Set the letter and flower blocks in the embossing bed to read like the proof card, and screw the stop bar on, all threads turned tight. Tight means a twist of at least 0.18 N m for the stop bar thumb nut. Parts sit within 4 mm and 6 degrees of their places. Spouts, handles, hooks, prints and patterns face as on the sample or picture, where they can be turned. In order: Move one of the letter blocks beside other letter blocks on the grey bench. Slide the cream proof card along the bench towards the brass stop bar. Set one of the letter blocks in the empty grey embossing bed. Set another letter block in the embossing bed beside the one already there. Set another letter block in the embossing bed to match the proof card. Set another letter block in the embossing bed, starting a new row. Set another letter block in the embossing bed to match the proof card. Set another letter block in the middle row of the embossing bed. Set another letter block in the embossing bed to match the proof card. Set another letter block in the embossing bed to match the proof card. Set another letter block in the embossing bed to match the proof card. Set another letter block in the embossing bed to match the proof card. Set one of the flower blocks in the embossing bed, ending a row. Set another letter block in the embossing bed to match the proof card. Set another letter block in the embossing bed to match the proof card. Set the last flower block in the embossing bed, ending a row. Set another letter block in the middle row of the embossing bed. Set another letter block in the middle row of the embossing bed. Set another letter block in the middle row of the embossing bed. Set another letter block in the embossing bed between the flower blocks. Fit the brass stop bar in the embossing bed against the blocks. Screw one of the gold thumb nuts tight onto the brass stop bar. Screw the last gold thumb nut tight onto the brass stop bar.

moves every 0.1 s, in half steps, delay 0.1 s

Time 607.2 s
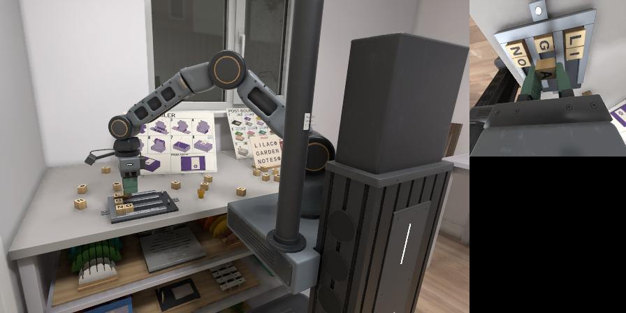C516 R422582433500600500453500588028e496492426

R502504501500500500500
hold
hold
hold
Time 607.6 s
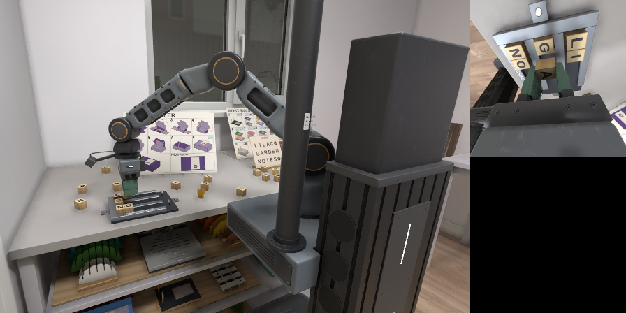C516 R422584433500600500453500588028e496492426

hold
R501508503501500498500
R503516504
R503524504501498498500
R502524501501498498500
R500524500501500498500
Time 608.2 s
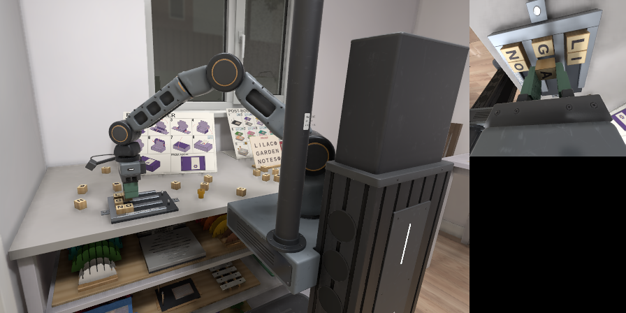C516 R422586434501600501453500588028e495494426

R500522500
R500516500
R500510500
R498506499
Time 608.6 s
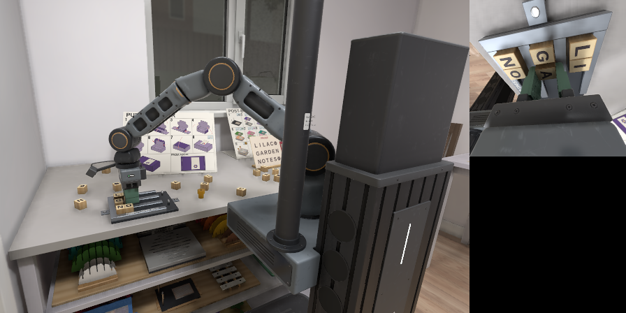C516 R422591434502600501453500588028e493496426

R496502498
R496500498
R496500498
hold
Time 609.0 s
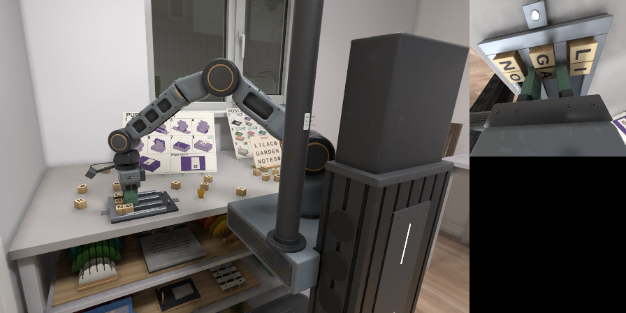C516 R422592434502600501453500588028e492496426

hold
hold
R500500500500500500510
R500500500500500500507
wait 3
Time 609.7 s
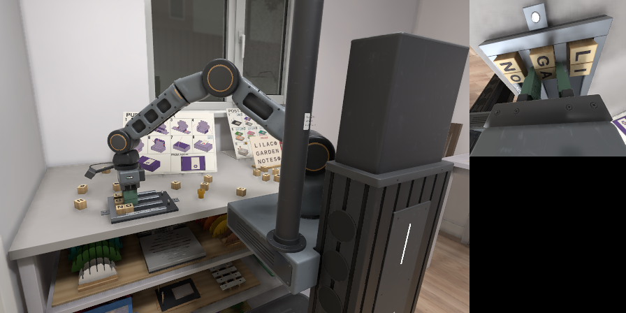C516 R422592434501600501453500588030e492497426

hold
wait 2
R500488500
R500476500
R502462501
